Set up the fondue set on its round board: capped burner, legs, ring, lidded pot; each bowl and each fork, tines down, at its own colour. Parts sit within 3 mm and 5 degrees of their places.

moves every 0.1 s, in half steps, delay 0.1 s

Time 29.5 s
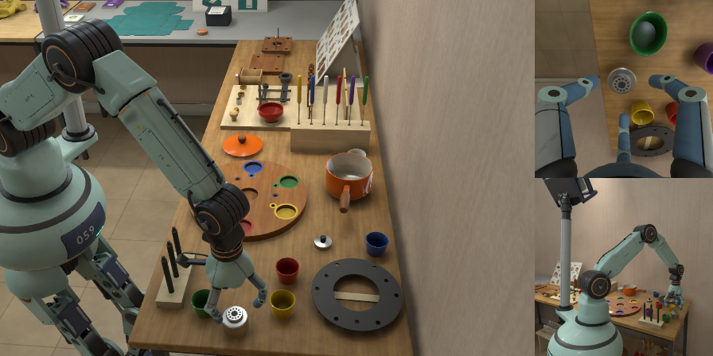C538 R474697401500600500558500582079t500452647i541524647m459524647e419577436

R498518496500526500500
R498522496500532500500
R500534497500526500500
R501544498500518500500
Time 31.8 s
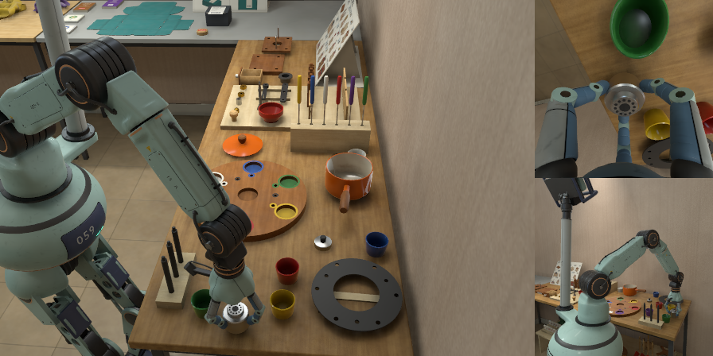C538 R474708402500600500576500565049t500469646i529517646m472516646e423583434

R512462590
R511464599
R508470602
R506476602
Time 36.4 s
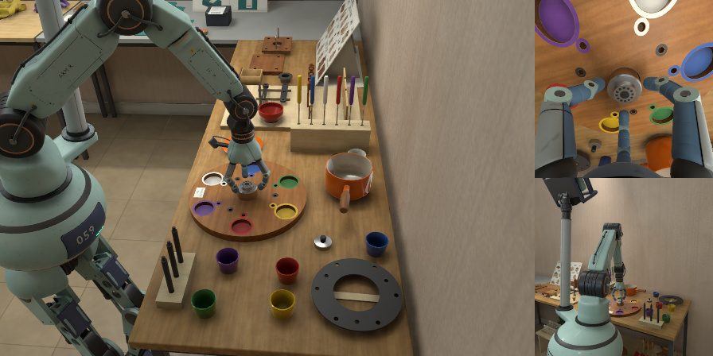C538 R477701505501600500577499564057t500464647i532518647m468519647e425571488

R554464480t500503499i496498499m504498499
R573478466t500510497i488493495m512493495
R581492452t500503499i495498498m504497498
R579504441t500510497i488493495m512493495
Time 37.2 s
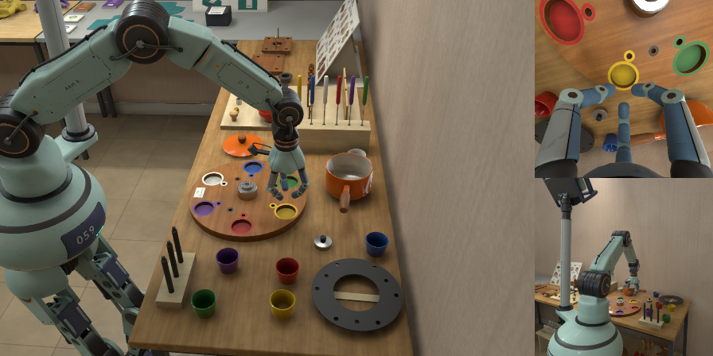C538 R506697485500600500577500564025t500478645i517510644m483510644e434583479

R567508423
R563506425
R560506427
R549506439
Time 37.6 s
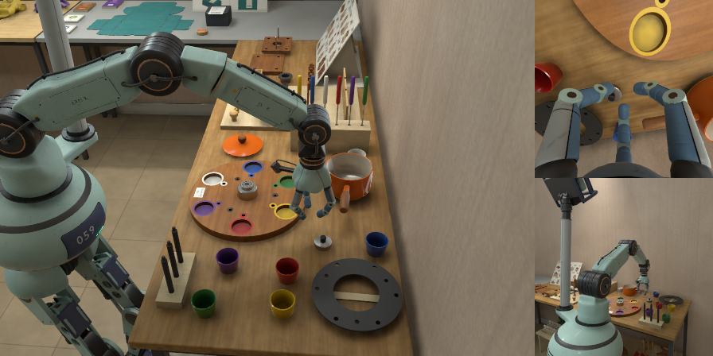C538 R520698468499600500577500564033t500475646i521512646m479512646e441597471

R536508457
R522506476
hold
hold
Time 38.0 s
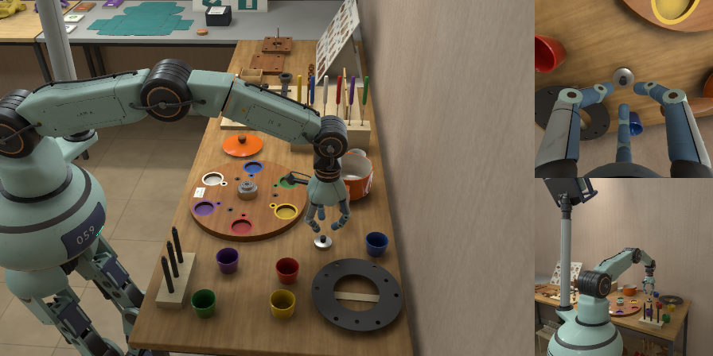C538 R527700460500600500577500564034t500475646i521512646m479512646e445609466

hold
R500500500500498500500
R500502500
R500514500
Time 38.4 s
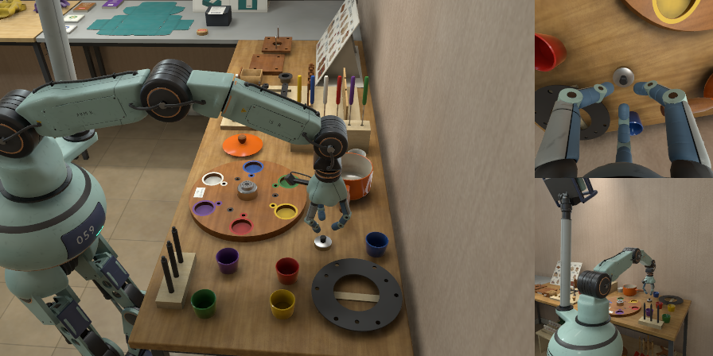C538 R527700460500600500577500564034t500475646i521512646m479512646e445609466

R500528500
R498542499
R498548499
R497542500
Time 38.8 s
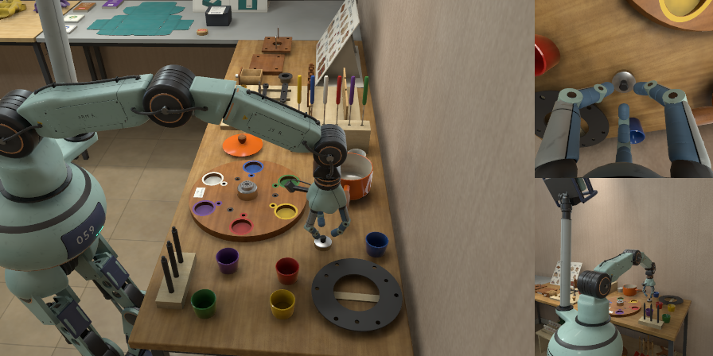C538 R527706460500600500577500564034t500475646i521512646m479512646e446612466

R500528500
R500516500
hold
hold
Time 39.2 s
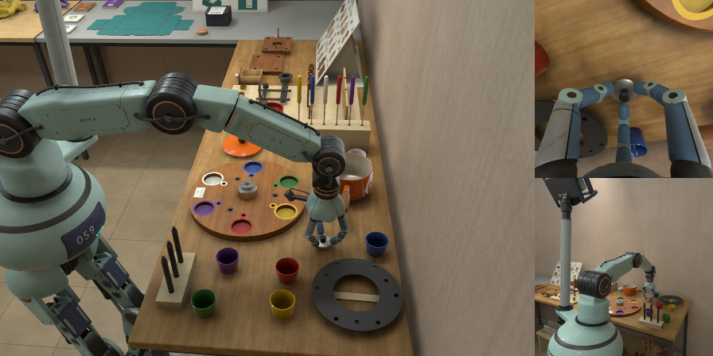C538 R527712460500600500577500564034t500475646i521512646m479512646e447617466

Rt500504500i496498500m504498500
hold
Rt500504500i496498500m504498500
Rt500504500i496498500m504498500
Rt500504500i496498500m504498500
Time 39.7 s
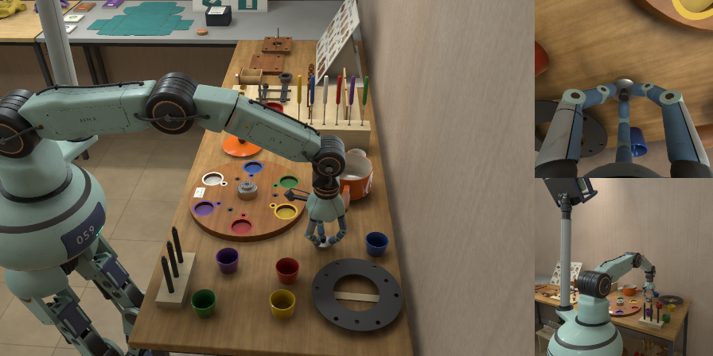C538 R527712460500600500577500564024t500480646i517510646m483510646e447617466

Rt500504500i496498500m504497500
Rt500504500i496497500m504497500
Rt500504500i496497500m504497500
Rt500504500i496497500m504498500
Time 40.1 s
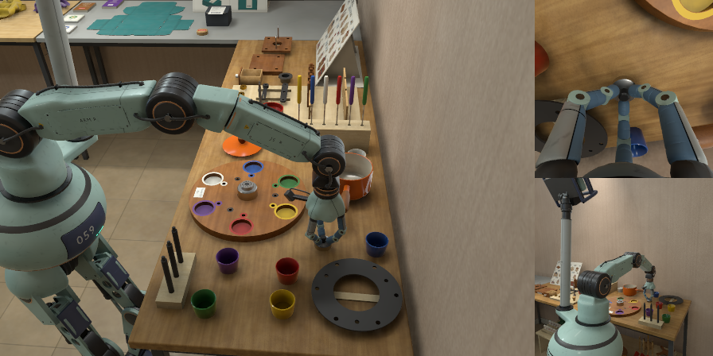C538 R527712460500600500577500564015t500484646i513508647m487507647e447617466

Rt500501500i499499500m501500500
Rt500505498i493496496m507496496
Rt500509495i487493492m513493492
Rt500512493i484491489m516491489
Ri485491490m515491490
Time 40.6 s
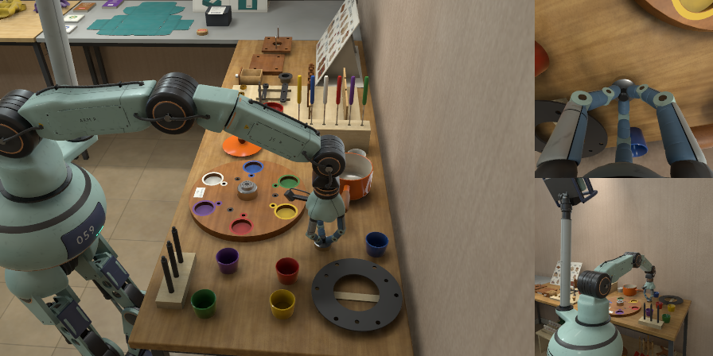C538 R527712460500600500577500564010t500486646i511507646m489506646e447617466

Rm515492491
Ri486491491
hold
R499498502
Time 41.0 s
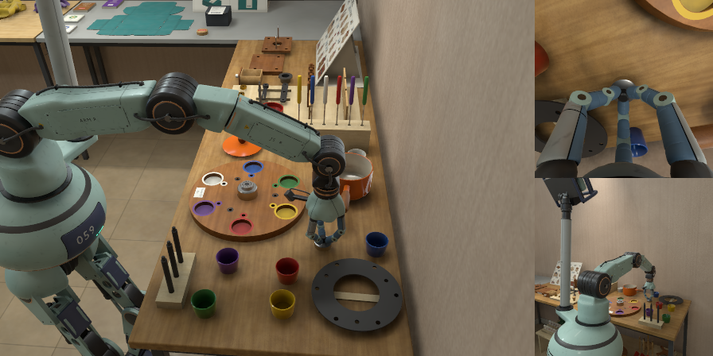C538 R527712460500600500577500564010t500486646i511506646m489506646e447617466

R495486507
R488474513
R468466531
R448466549
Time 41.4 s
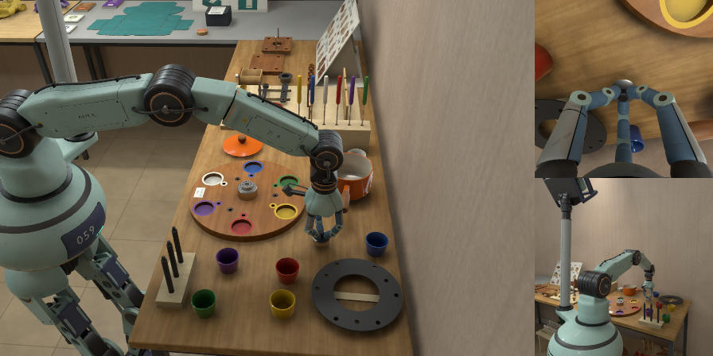C538 R525708462500600500576500564010t500486646i511506646m489506646e446612467

R437464561
R432464567
R429462565
R427460564
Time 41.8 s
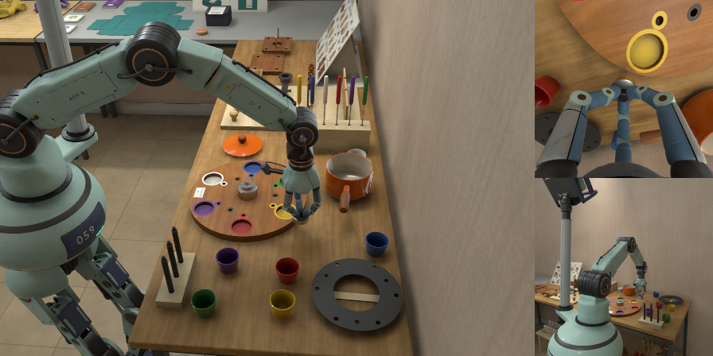C538 R511700475500600500576500564010t500486646i511506646m489506646e439592473

R426464563
R425468564500500503500
R425478567
R426486570
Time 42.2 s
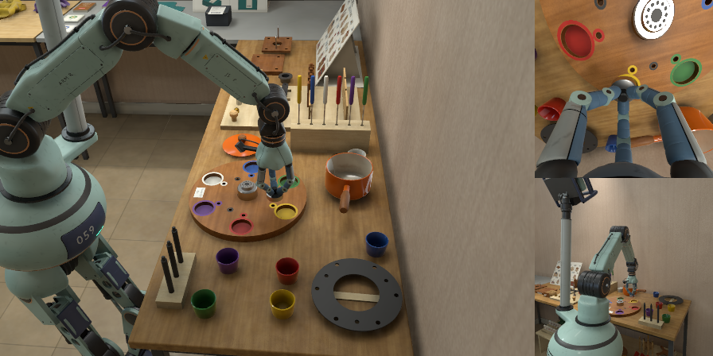C538 R494693489500600500576500564010t500486646i511506646m489506646e430576479

R430494568499500502500
R438498559i487490491m515493491
R453502545
R469506530500500503500
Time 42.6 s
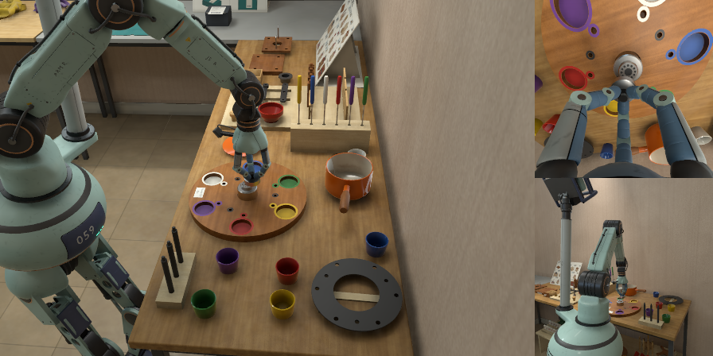C538 R479692504500600499576501564010t500486646i511506646m489506646e421567487

R484506516
hold
hold
hold
R503512500
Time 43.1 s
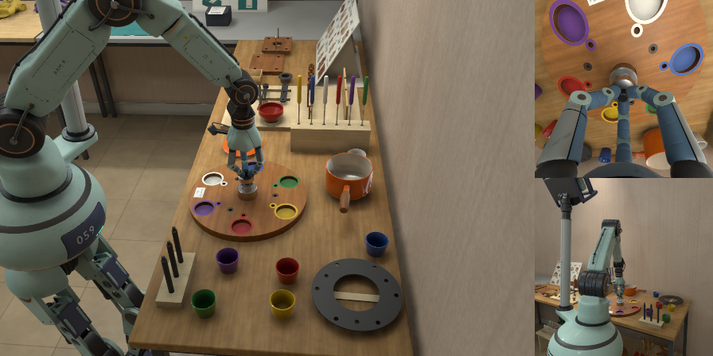C538 R477693506499600499577501564010t500486646i511506646m489506646e421567488

R504524498502502501500
R501524498
R500518500
R500518500
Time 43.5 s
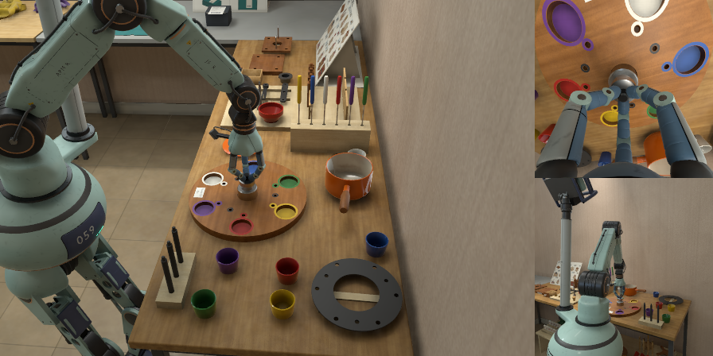C538 R477696506498600500577501564010t500486646i511506646m489506646e423569488

R500516500
R501510498
hold
hold
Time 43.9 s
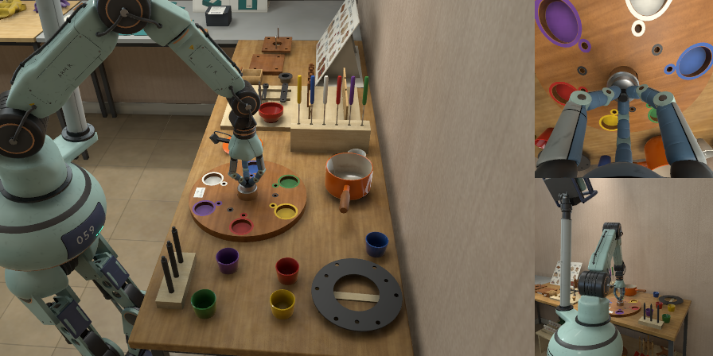C538 R477699506498600500577501564010t500486646i511506646m489506645e425571488

Rt500509496i490493494m511495494
Rt500503498i496497498m504498498
Rt500499500i501500500m499500500
Rt500497500i503501500m497501500
Rt500495500i504502500m496502500
Rt500493500i506504500m493504500
Rt500493501i507504501m493505501
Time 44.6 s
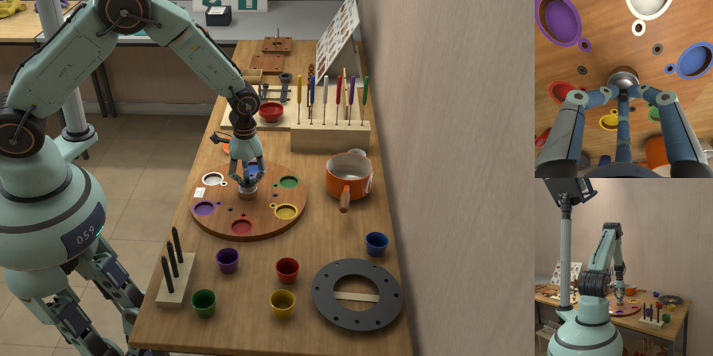C538 R477699505498600500577501564017t500482646i514508645m486507645e425571488

Rt500494501i507504501m493505501
R500500500t500500501i506504502m494504502
R500496500
R500490500t500502500i500500501m500500501
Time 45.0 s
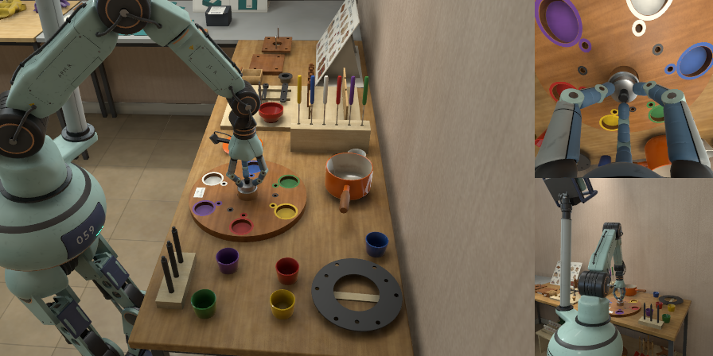C538 R477699505498600500577501564032t500477647i521512647m479512647e425571488

R498476499i497499500m503499500
R493466493
R481464472
R467468450i499499500m501499500
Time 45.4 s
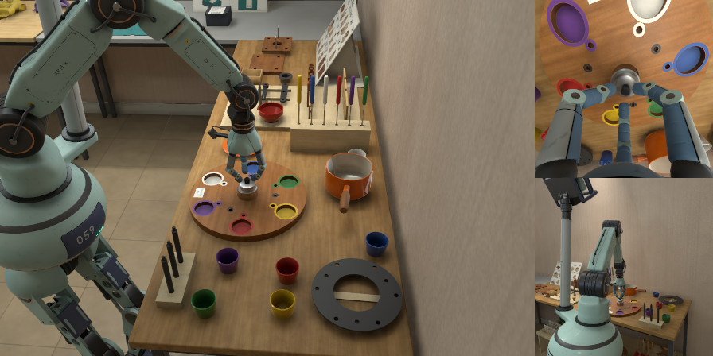C538 R475693503499600500577501564028t500478647i519512647m481511647e420566486

R456466434
R450466425
R448464421498500499500
R450464422
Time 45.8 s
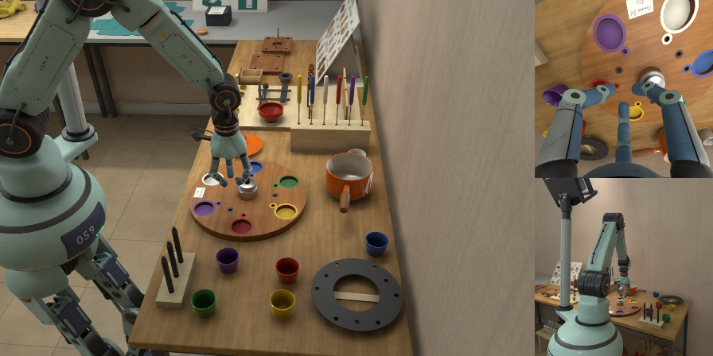C538 R466687489499600500577501564027t500478647i519511647m481511647e413559480

R451464421
R453466417
R454472416
R453480415500498500500t500499500i501501500m499501500
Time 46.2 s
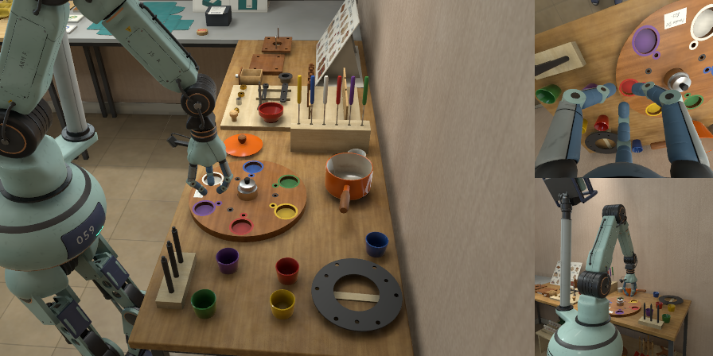C538 R455678470500600500577500564027t500478647i519511647m481511647e399549470

R451486413
R448488414t500499500
R452492419
R456496427
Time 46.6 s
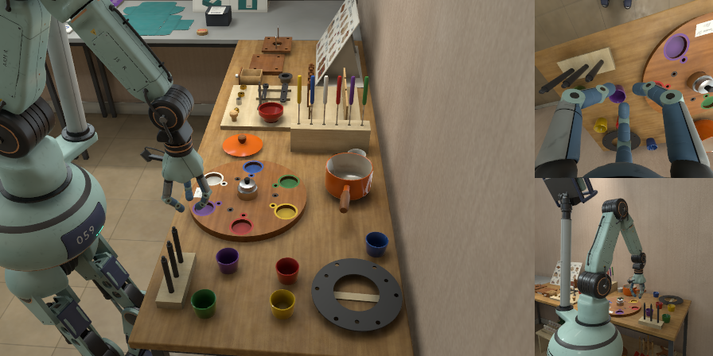C538 R444676452500600501577499564029t500477647i520512647m481512647e390546464

R466500444
R480502463
R491502481
hold
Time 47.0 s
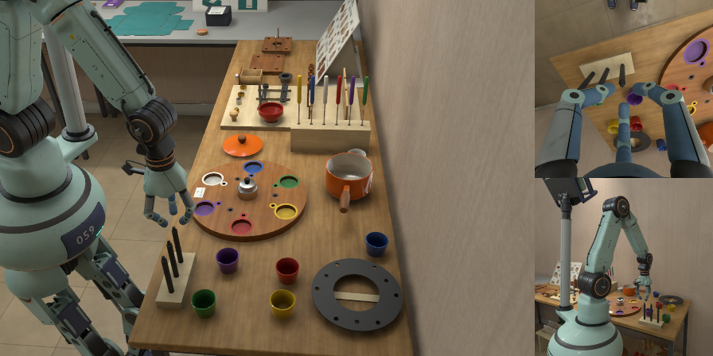C538 R439676443500600501577500564030t500477647i520512647m480512647e388545462

hold
hold
R499516502
R499534502
